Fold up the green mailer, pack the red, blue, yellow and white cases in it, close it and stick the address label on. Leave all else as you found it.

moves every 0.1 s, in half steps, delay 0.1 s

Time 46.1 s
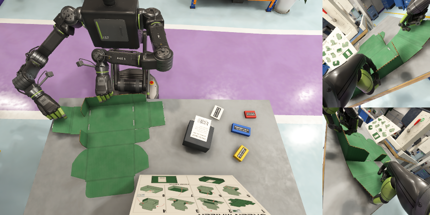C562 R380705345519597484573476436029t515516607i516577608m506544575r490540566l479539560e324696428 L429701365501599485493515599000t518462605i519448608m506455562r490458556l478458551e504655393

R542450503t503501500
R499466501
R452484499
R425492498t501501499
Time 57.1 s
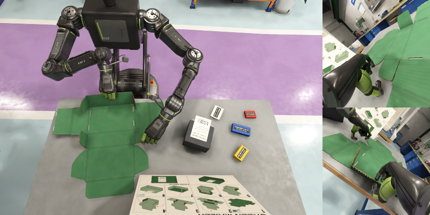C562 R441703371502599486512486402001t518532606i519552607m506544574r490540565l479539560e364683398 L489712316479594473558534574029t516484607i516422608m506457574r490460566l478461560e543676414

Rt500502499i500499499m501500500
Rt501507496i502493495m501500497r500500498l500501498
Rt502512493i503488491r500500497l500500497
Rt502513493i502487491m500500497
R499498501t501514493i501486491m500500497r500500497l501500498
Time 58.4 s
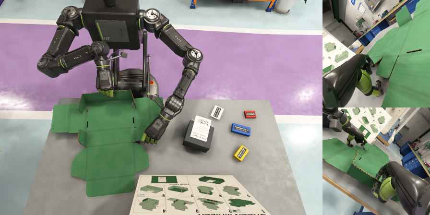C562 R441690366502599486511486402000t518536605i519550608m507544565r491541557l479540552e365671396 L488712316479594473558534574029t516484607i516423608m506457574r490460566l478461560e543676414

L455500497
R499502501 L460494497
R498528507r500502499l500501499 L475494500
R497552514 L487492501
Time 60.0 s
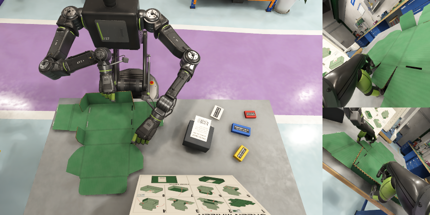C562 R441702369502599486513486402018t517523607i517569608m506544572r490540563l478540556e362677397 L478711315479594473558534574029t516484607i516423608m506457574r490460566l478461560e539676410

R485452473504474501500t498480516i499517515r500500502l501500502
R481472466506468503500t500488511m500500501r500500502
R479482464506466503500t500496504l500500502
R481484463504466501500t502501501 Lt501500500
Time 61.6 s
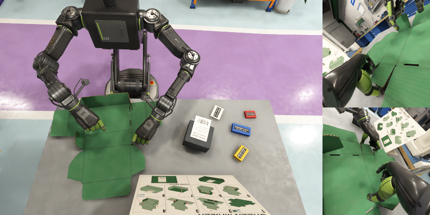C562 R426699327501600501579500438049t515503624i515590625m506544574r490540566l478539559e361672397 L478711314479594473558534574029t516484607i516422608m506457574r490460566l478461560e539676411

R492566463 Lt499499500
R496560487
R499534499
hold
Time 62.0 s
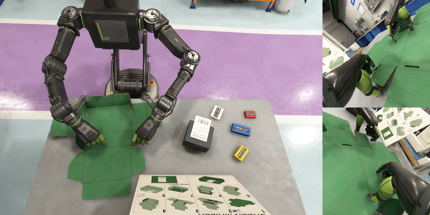C562 R425711318501600500579499438050t515502624i515590625m506544574r490540566l478539559e369675396 L478711315479594473558534574029t515483607i516423608m506457574r490460566l478461560e539676411

hold
Rt501502500 Lt501500499
hold
R494518503
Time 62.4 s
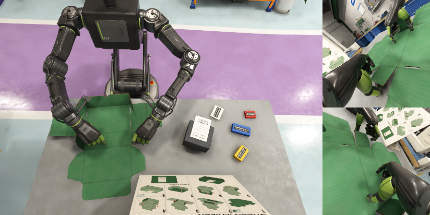C562 R425711317500600501579501438051t515501624i515590625m506544574r490540566l478539559e370675395 L479711315479594473558534574029t516483607i516423608m506457574r490460566l478461560e539676410

Rt500503501 L497496500
L496498499
Rt500504501 Lt500501500
hold
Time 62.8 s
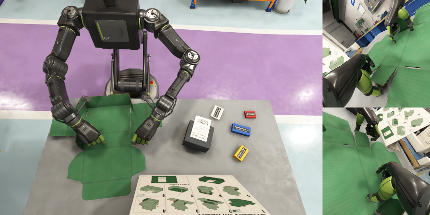C562 R425711317500600501579501438050t515502624i515590625m506544574r490540566l478539559e370675395 L478711314479594473558534574029t516483607i516423608m506457574r490460566l478461560e539676410

hold
hold
L472476491506500500500
Rt500504500 L442456484511500500500
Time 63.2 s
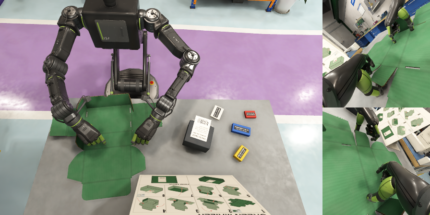C562 R425711318500600501578501438050t515502624i515590625m506544574r490540566l478539559e370675395 L476709314478594475558533574029t516484607i516423608m506457574r490460566l478461560e537675409

L425452483513500502500
L424464488511500500500e445470464
Rt499505501 L421488490511500500500e442476467
L422514492510500502500
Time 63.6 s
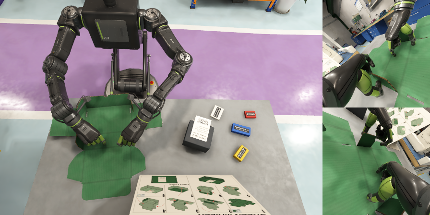C562 R425711317500600501578501438050t516502624i515591625m506544574r490540566l478539559e370674395 L462702311478596482558528576029t516484607i516423608m506457574r490460566l478461560e528670402

L435544493510500502500
L455550494508500500500
L500506500500498500500
L542452506492498497500
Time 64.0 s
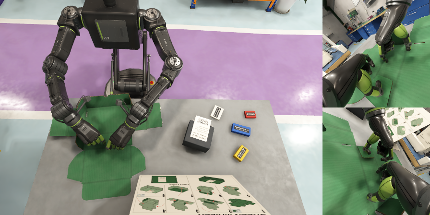C562 R425711317500600501578501438049t516502624i515591625m506544574r490540566l478539559e370674395 L451709310477597489558523578029t516484607i516423608m506457574r490460566l478461560e517672397

L568434509493500487500
Rt498505500 L569442511499502479500
L563440514503502480500
R497512506499502499500t500504499i500497496 L561436522503500489500
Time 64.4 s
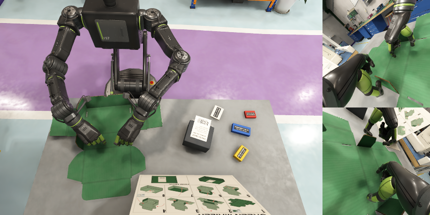C562 R425711318500600501578501438049t515502624i515591625m506544574r490540566l478539559e370674395 L465697312487598486560519577029t516484607i516423608m506457574r490460566l478461560e524666400

R501480521497508497500t501509493i501488482 L566458539499500499500e563480539
R507442541494516494500t502512484i501488483e440496511 L576486558493500504500
R513418565490526493500t501509485i501491489 L577500570493500507500
R516422585490532493500t500508490i501490498 L571504576493500507500
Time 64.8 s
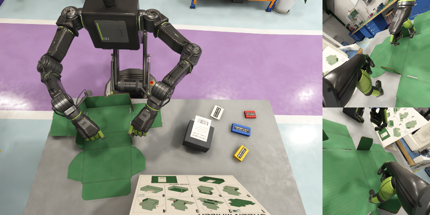C562 R427702325502600497570497429029t517515610i516577608m506544574r490540566l478539559e359674397 L482691323487598483560522577029t516484607i516423608m506457574r490460566l478461560e543663412

R517440589493534493500t500509496i501489500 L560518579
R517458589496536493500i501495499 L547530580
R519480588497536494500t500503499i500497499 L543536581
R519496591497538497500i500499500 L543536584
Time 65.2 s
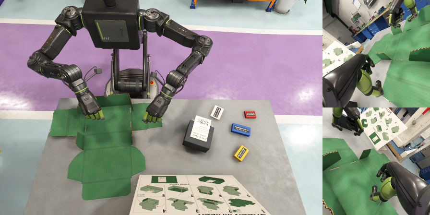C562 R430693342505600491551490415017t516524607i517567607m506544574r490540566l478539559e352673400 L493695338486597480560524576029t516484607i516423608m506457574r490460566l478461560e554665425

R520502592499538499500t500501500 L543536584
R520502592499538499500t501503500 L540532578
R519504591499538499500t501502500e537494486 L522518548
R517504584500534500500t501505498i501494497m500500499r500500499l500500499 L505504517
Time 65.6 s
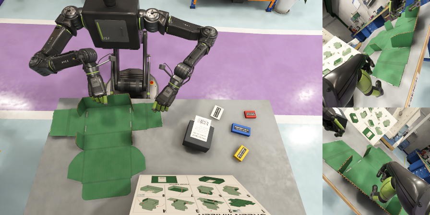C562 R435693364504599487521486403014t517526606i517567608m506544574r490540566l478539559e355674399 L503703356486597480560525576029t516484607i516423608m506457574r490460566l478461560e565666446

R509502550499522501500t500502500i500499500m499500500r499500500l501500500
R503500517t500504499i500496499m500500499r500500499
Rt500500501i500503501m500500501r500500501l500500501
Ri500502501
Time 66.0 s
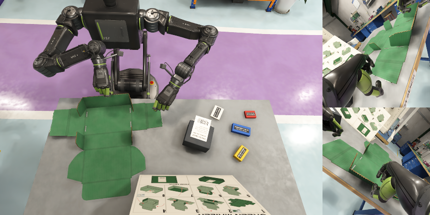C562 R436694371502599485512485402009t517529606i518563607m506543574r490540566l479539559e359673397 L502703356486597481560524576029t516484607i516423608m506457574r490460566l478461560e565666446

R499500501 L499500501
R499516499t500499500 L497516500
R496534496 L496532499
R496542493 L496540499
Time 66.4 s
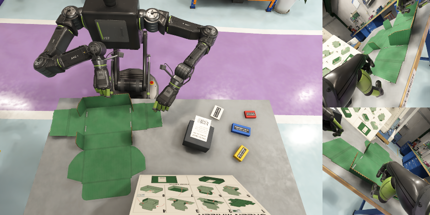C562 R436697370502599485512485402011t517528606i518566608m506543575r490540566l478539560e359674398 L502706356486597481560524576029t516484607i516423608m506457574r490460566l478461560e565667446

R497540491 L496538501
R499524496 L496520501
L499504501
hold
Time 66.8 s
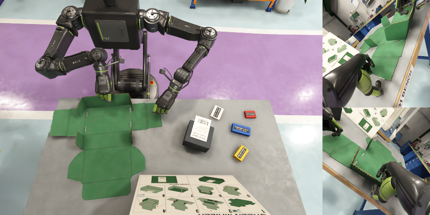C562 R436704369502599486512486402011t517528606i518566608m506543575r490540566l478539560e357679399 L502713355486597481560524576029t516484607i516423608m506457574r490460566l478461560e564669445

Rt500505500i500495500
hold
Ri500495500
Rt500502500i501495500
Ri501495500
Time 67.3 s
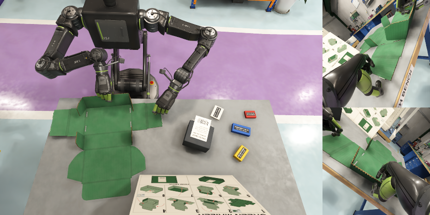C562 R436704369502599486512486402005t517532606i518561608m506543575r490540566l478539560e357679399 L502713355486597481560524576029t516484607i516423608m506457574r490460566l478461560e564669445

Rt500502500i501495500
Rt500503500i500495500
Rt500503500i500495499
Rt500503500i500496499
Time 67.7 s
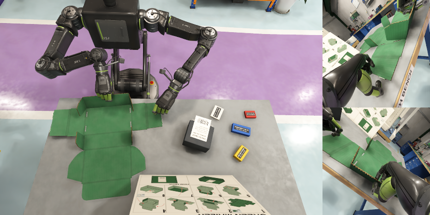C562 R436704369502599486512486402000t517535606i519555608m506543575r490540566l478539560e357679399 L502713355486597481560524576029t516484607i516423608m506457574r490460566l478461560e564669445

Rt500499500i500499500
R499498501t501504497i501494497m500500498r500500498l501500499
Rt501510494i502489493m500500497r500500497l501500497
Rt502515491i503486490m500500497r500500497
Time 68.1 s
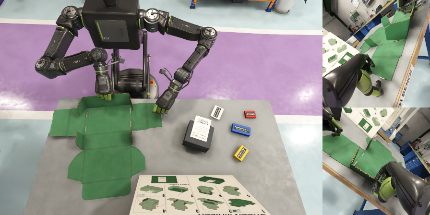C562 R436704369502599486512485402000t518536606i519552608m506543573r490540565l479539558e357679399 L502713355486597481560524576029t516484607i516423608m506457574r490460566l478461560e564669445

R500496494m500500497r500500497l501500497
R500490486t502515491i502486491m500500497r500500497
R500480483m500500497r500500497l500500498
R502468484m500500497r500500497l500500498
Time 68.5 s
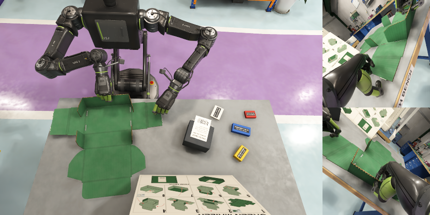C562 R436702366502599486512485402000t518537605i520551608m506544569r490540562l479539555e358679399 L502713355486597481560524576029t516484607i516423608m506457574r490460566l478461560e564669445

R500462492m500500497l500500498
R499464499501500499500m500500497r500501497l500501498 L496498501
R499478501 L480498500e496494487
R497490503m500501497l500501498 L463498500
